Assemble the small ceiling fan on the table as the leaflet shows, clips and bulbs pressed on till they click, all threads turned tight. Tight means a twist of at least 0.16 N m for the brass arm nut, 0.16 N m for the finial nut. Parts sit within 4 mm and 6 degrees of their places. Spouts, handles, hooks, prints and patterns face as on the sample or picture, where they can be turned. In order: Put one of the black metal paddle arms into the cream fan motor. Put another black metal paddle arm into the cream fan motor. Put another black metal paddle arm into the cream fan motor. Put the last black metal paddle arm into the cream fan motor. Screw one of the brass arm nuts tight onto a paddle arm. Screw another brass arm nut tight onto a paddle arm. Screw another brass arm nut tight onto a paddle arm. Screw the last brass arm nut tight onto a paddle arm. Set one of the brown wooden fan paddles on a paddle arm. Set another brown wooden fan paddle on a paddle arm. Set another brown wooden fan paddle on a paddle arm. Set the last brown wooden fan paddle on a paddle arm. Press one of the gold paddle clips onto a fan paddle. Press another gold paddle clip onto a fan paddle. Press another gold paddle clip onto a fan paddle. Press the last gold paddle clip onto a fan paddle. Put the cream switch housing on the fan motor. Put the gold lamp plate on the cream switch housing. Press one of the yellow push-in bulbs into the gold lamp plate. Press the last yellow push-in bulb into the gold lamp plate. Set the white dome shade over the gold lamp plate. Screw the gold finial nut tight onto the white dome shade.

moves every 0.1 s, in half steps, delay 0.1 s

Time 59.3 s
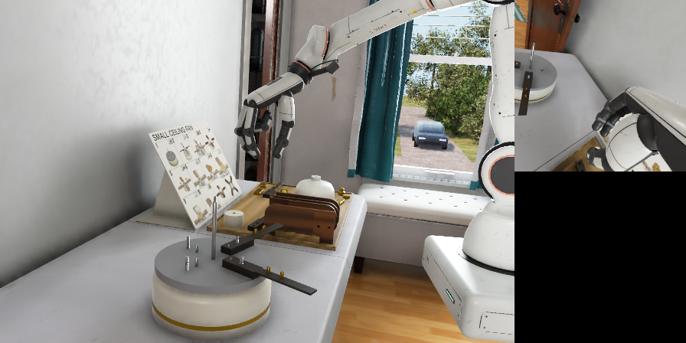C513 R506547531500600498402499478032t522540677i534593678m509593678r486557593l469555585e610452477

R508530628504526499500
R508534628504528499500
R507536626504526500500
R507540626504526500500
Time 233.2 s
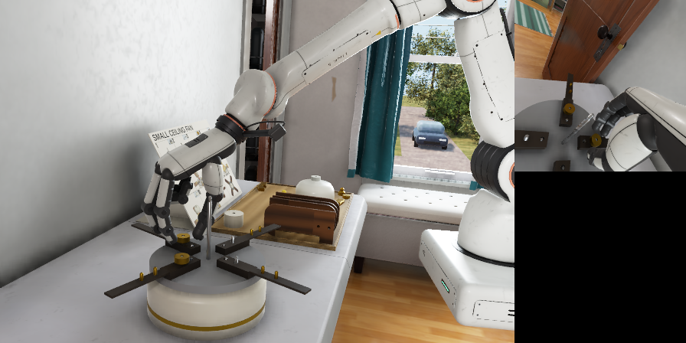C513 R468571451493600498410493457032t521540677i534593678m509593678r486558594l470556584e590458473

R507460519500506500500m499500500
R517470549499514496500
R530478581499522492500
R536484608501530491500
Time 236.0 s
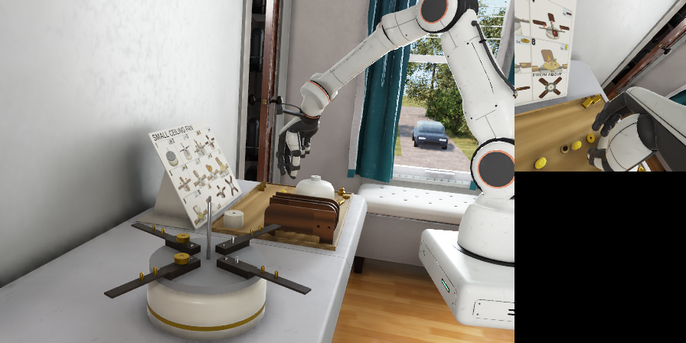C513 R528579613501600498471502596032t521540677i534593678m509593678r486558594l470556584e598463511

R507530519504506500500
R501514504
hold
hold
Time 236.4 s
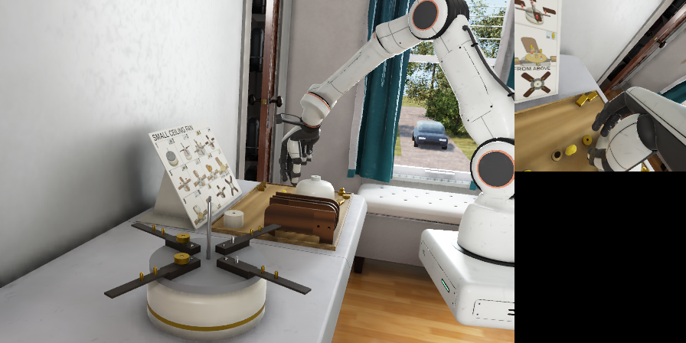C513 R529584617500600499475501597032t521540677i534593678m509593678r486558594l470556584e595466516

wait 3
R501498497
hold
hold
R500500500
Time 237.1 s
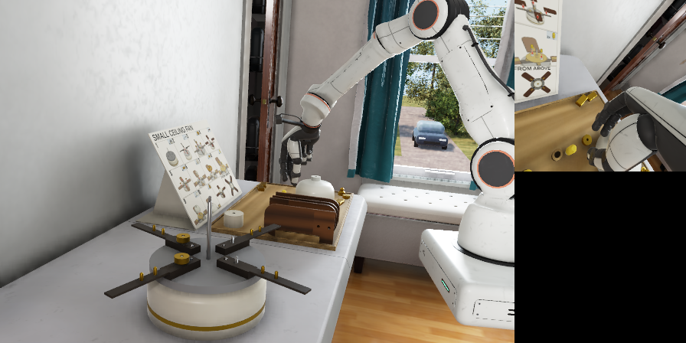C513 R529584617500600500475500597032t521540677i534593678m509593678r486558594l470556584e595466515

R497514508
R492532518500498500500
R493548516
R497550508
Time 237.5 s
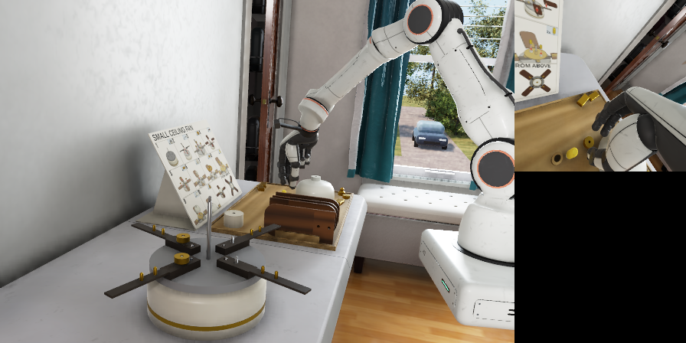C513 R528589619501600500474501597032t521540677i534593678m509593678r486558594l470556584e594469518

R501540502
R502526499
R503512497
hold
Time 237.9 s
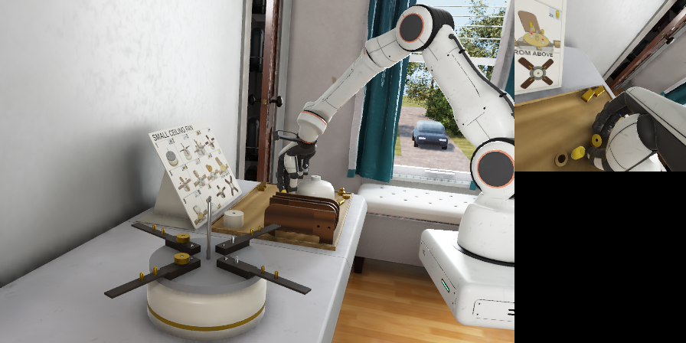C513 R527597620500600500474500597032t521540677i534592678m509593678r486558594l470556584e591473522

Ri500501500
hold
Rt500503500i500497500m500498500
Rt500508500i500492500m500492500
Rt500503500i500499500m500499500
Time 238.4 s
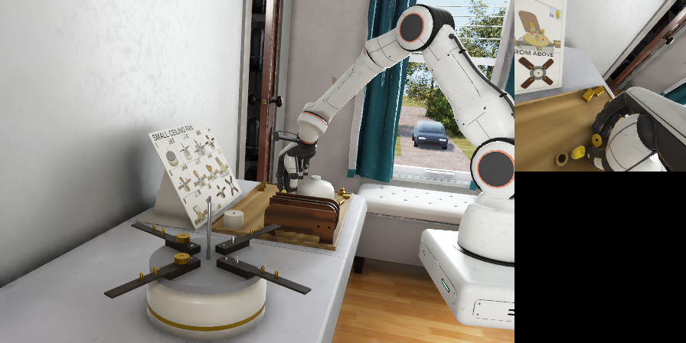C513 R528597620500600500474500597030t521541677i534592678m508592678r486558594l470556584e591473522

Rt501509498i499495499m500496499r500500497l500500498
Rt501514496i498492498m500494498r500500496l500500496
Rt502516496i498490498m500492498r500500496l501501496
Rt501511497i499492498m500494498r500500496l501501496
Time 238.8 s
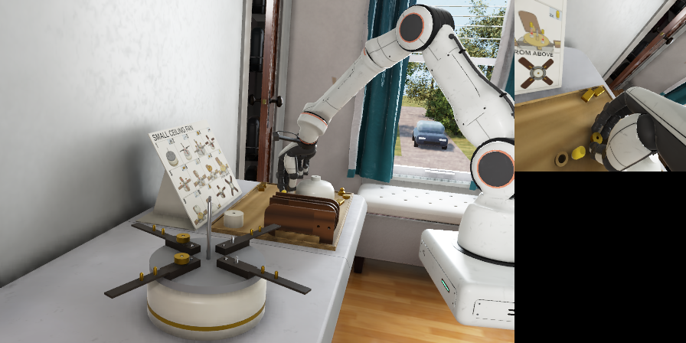C513 R527597620500600500474500597016t522550675i533588678m509587677r486557591l470556581e591473522

Ri499492498m500494498r500500496l501501497
Rt501511497i499491498r500500496l500501497
Rm500494498r500501496l500501497
R501498497m500494498r499501496l500501497
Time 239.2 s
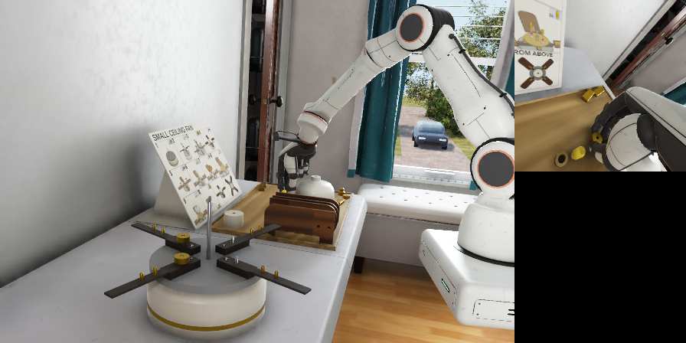C513 R527597620500600500474500597015t522551675i534587678m509586677r486557586l470557577e591473522

R501490497
R501478497t501513496m500493497r499501496l500501497
R501458497
R502444499
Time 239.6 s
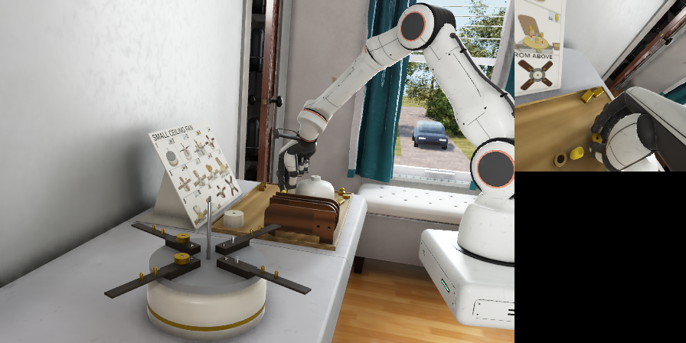C513 R528594620501600500474500597014t522550676i534586678m509585677r486559582l469559574e591472521

R502448499m500494498r500502498l500501499
R501462497
R501482497
hold
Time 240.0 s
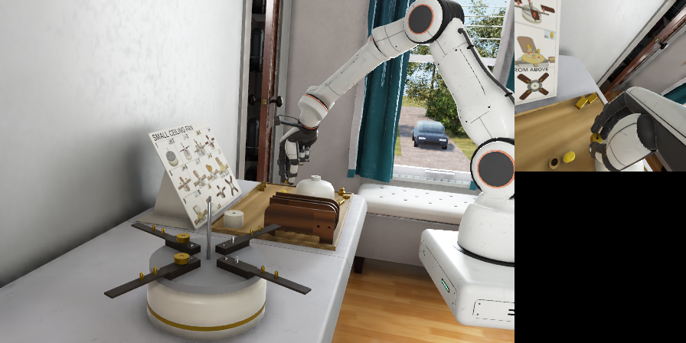C513 R528585620500600500474500597014t522550676i534586678m509585677r486560580l469560572e594468518

hold
hold
R498482490
R497466475
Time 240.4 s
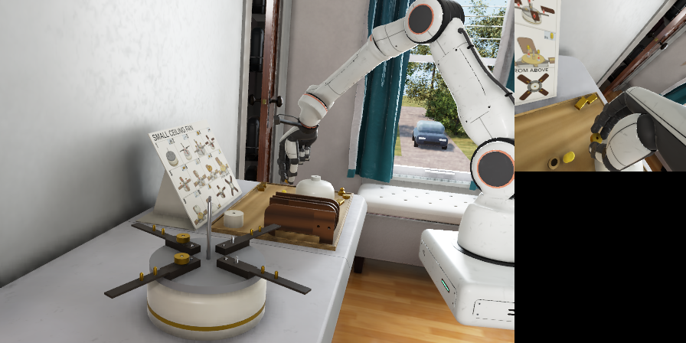C513 R528585620501600500474500597014t522550676i534586678m509585677r486560580l469560572e594468518

R490452442496502500500
R486452409492504497500
R479456388492504497500
R478464378490504495500
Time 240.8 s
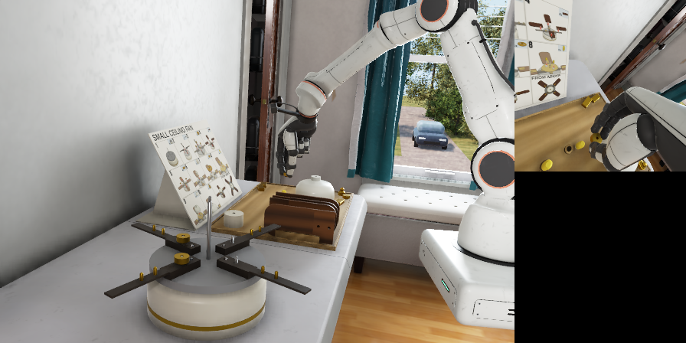C513 R525575605501600497476503597014t522550676i534586678m509585677r486560580l469560572e597463509

R479472375490504495500
R479476375491504495500
R480480373491504495500
R479482371491506495500
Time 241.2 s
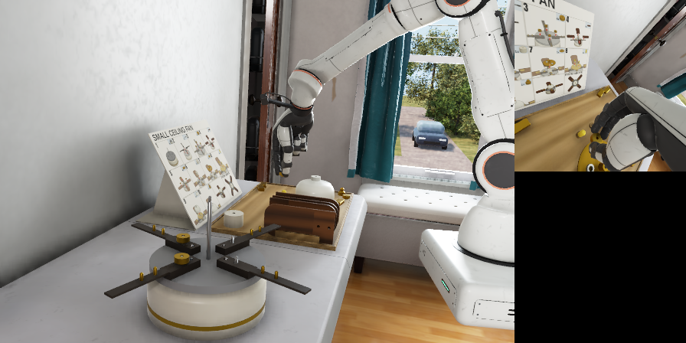C513 R520570579503600492480508598014t522550676i534586678m509585677r486560580l469560572e601457496

R480484373493506494500
R477486371493506494500
R477488371494506496500
R478488369496506495500
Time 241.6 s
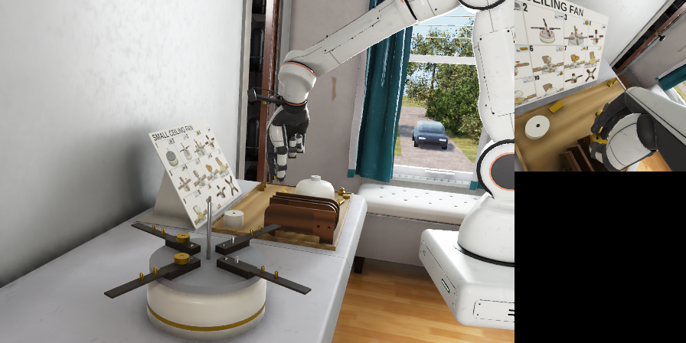C513 R515566551506599489485511598014t522550676i534586678m509585677r486560580l469560572e604454486

R478490369498506494500
R479492371499506496500
R479492371499506496500
R479492371499508496500
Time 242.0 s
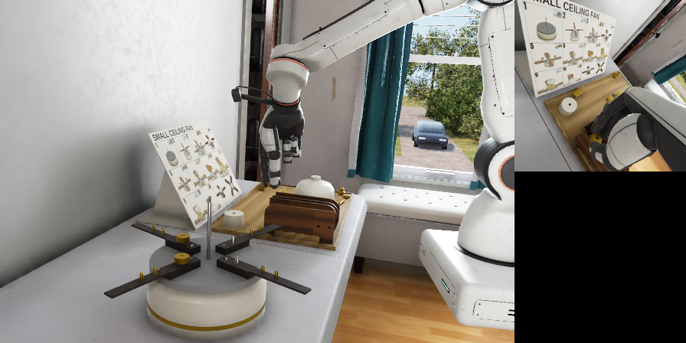C513 R510564523507599490490511599014t522550676i534586678m509585677r486560580l469560572e605453479

R476494370499508498500
R479496371501508497500
R479496371501508497500
R479498371502508499500
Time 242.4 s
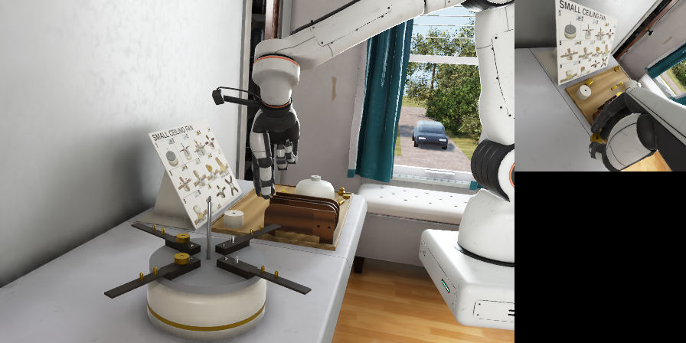C513 R505563496508599492497508600014t522550676i534586678m509585677r486560580l469560572e601454474

R479498371503508501500
R479500371503508501500
R479502371503508503500
R480504368503508503500
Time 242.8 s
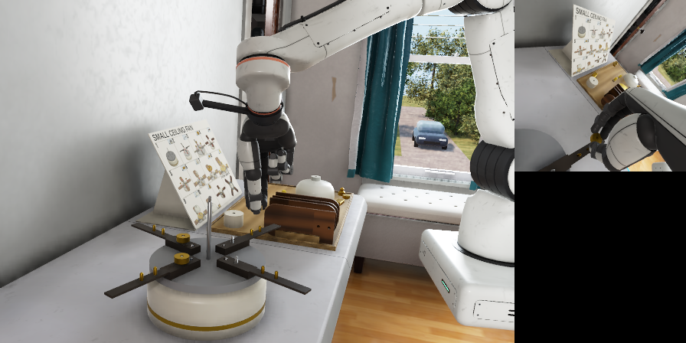C513 R500563468506600496504504600014t522550676i534586678m509585677r486560580l469560572e593457466

R481504370503508503500
R481508376504508505500
R482512389504506505500
R486514409501504504500
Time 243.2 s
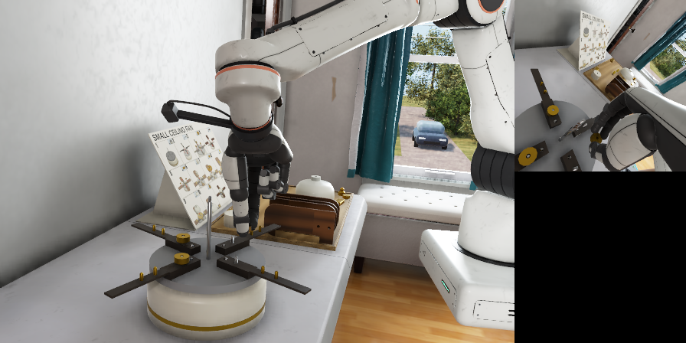C513 R495564440503600501510499600014t522550676i534586678m509585677r486560580l469560572e583465453

R491516439500504504500
R495514465
R499508486
R501502497498500501500
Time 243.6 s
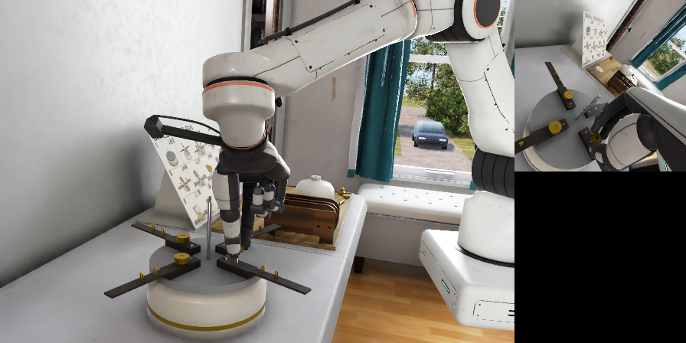C513 R493567429501600502512497599014t522550676i534586678m509585677r486560580l469560572e577471445

hold
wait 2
R501498504
R502498506
hold
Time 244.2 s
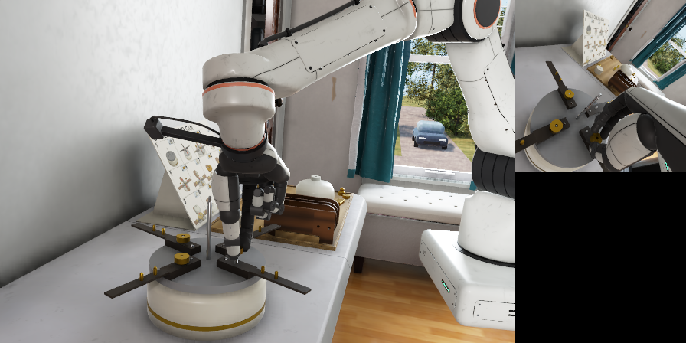C513 R493568429501600502512498599014t522550676i534586678m509585677r486560580l469560572e577471445

hold
hold
R505504507501500502500
R506510510501500504500
R506514509
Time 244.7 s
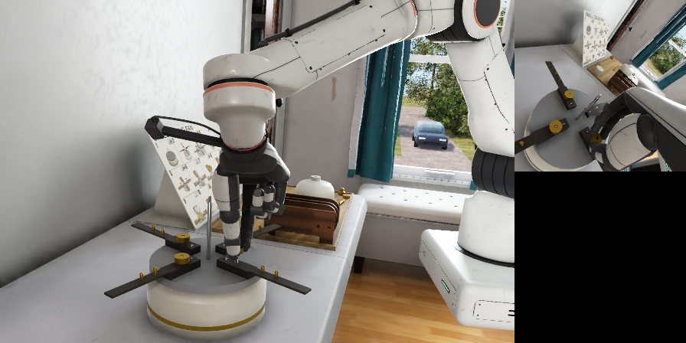C513 R493568429500600502512498599014t522550676i534586678m509585677r486560580l469560572e577471445

R501512504
hold
R503500503
R503498503
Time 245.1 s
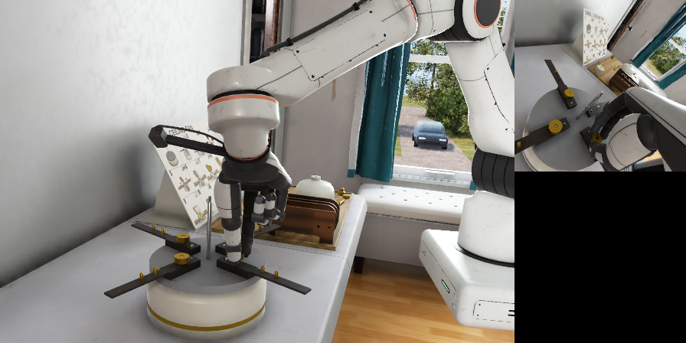C513 R493571430499600503512498599014t522550676i534586678m509585677r486560580l469560572e577471445

Rt502513496m499493497
hold
R501504502500502500500
R501508502500508500500
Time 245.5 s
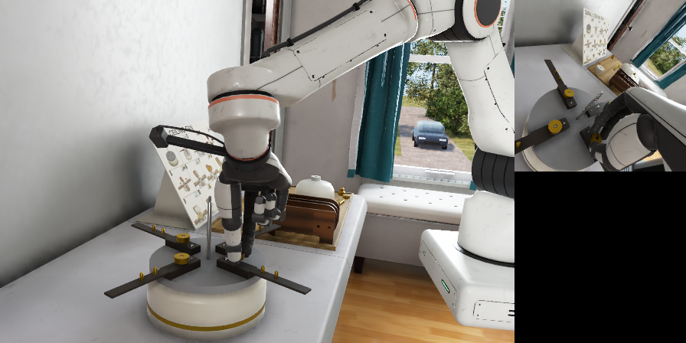C513 R493571430499600503512498599014t522550676i534586678m509585677r486560580l469560572e578471445

R501504502500526500500
R501502502500548500500
R499504503500564500500
R499502503500568500500
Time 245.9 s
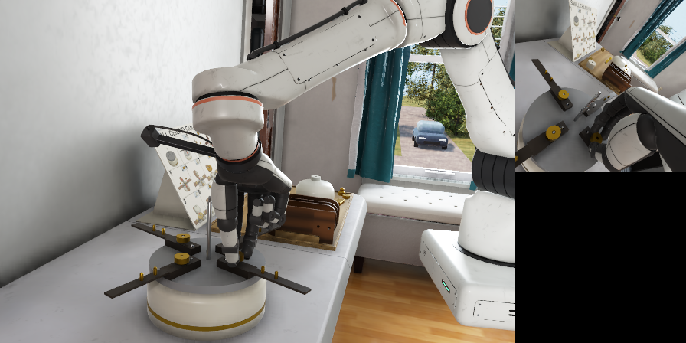C513 R493572430499600503531497595014t522550676i534586678m508584677r486560580l469560572e573475444

R499502503499552498500m500495498
R501502502497536499500
R501502502498518501500
hold
